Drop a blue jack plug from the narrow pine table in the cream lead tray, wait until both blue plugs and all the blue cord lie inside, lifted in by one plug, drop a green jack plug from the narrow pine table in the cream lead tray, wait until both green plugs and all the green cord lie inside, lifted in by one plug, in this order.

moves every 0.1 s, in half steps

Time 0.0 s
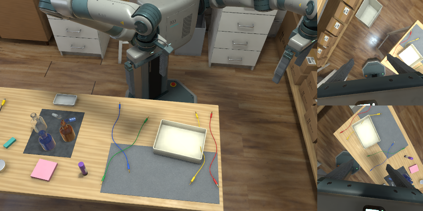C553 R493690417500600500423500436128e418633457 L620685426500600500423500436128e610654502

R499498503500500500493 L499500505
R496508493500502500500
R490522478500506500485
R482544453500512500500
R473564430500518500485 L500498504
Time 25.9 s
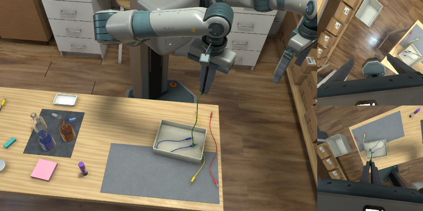C553 R540678398502600498416502555007e462639428 L620685426500600500423500436128e609654502

R395600495504518502500
R390598498503524501500
R409608507501530502500
R435622515501538502500e422568486
R468632524501544502500
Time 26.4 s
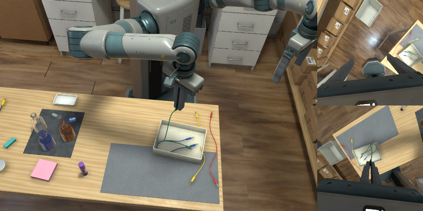C553 R521699396500600500425500567007e441651425 L620684426500600500423500436128e610654502

R496634528500548500500
R522630529500550500500
R542624531499552498500e524526477
R556618528501552497500e544522472
R565616524501552497500e561518469
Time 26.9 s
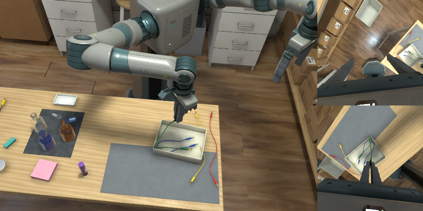C553 R522725401499600500452500588007e441658421 L620685426500600500423500436128e610654502

R575614516501550497500e577512469
R579610512499550498500e588512469
R569594506499544498500
R556578500499538498500
R545564497501532497500e574474500
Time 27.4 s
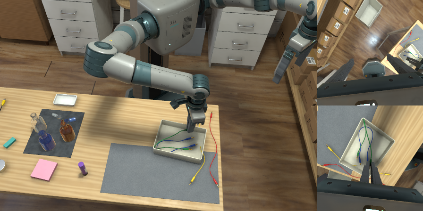C553 R537749403499600500486500599007e456660416 L620685426500600500423500436128e610654502

R536554495499528498500e587436521
R530544492499526498500e596420534
R521530492497520499500e577438529
Re547466516
hold
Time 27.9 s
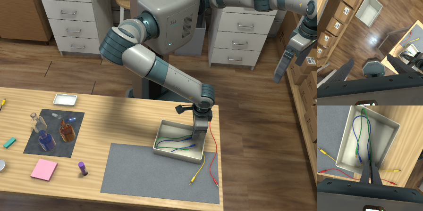C553 R543758402500600500502500600007e470648420 L621685426500600500423500436128e610654502

hold
hold
hold
hold
hold
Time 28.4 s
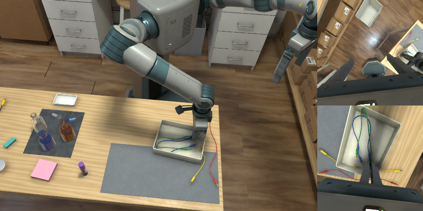C553 R543758401500600500503500600007e471648421 L620685426500600500423500436128e610654502

R499498503500500500514
hold
hold
R499484503
R499466503500500500503
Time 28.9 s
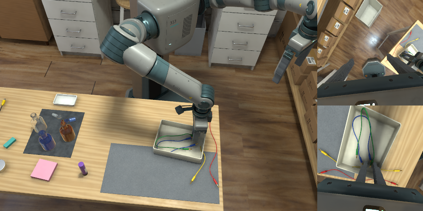C553 R543758401500600500503500600021e471648421 L620685426500600500423500436128e610654502

R499436503
R498410501500500500514
R489390497
R477380493500500500515
R465380488
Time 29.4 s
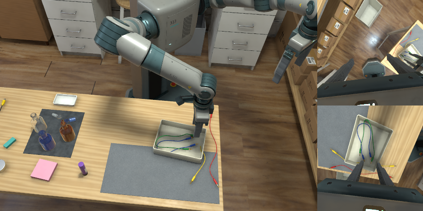C553 R541741401501600500503500600053e466642425 L620685426500600500423500436128e610654502

R458386483500500500507
R459402485
R466422485
R477448493e485496506
R488472495499500503500e496502500
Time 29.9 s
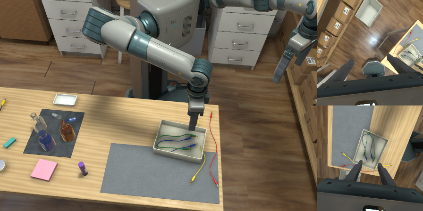C553 R534723397501600500503500600060e457637430 L620685426500600500423500436128e610654502

R496486500
hold
hold
hold
hold
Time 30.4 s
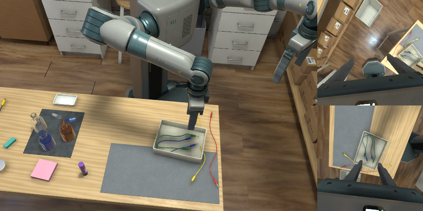C553 R534722397500600500503500600060e456638430 L620685426500600500423500436128e609654502

hold
hold
hold
hold
hold
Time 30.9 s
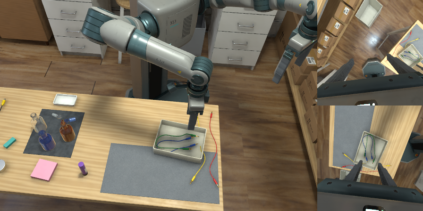C553 R534722397500600500503500600060e456638430 L620685426500600500423500436128e609654502

hold
hold
hold
hold
hold
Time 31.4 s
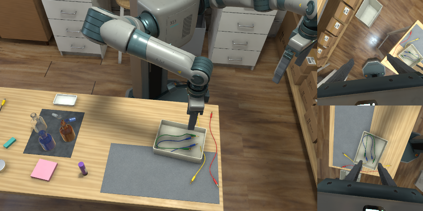C553 R534722397500600500503500600060e456638430 L620685426500600500423500436128e609654502

hold
hold
hold
hold
hold
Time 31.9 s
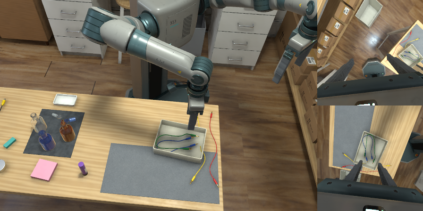C553 R534722397500600500503500600060e456638430 L620685426500600500423500436128e609654502

hold
hold
hold
hold
hold
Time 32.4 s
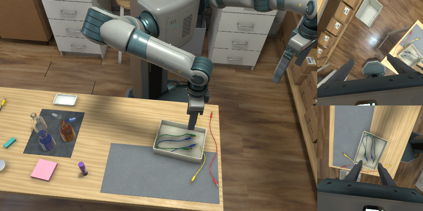C553 R534722397500600500503500600060e456638430 L620685426500600500423500436128e609654502

hold
hold
hold
hold
hold
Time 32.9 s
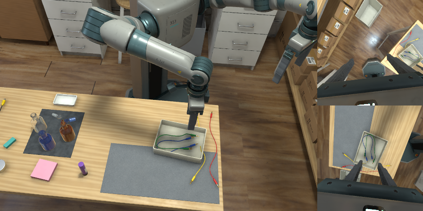C553 R534722397500600500503500600060e456638430 L620685426500600500423500436128e609654502

hold
hold
hold
hold
hold
